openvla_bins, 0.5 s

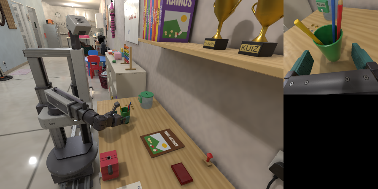R -133 142 854, 48 -4 88, 85 26 -45, 94. Base. Camera 576, 4 -90 -43

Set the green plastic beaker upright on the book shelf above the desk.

143 118 150 128 128 128 255 128 128 128
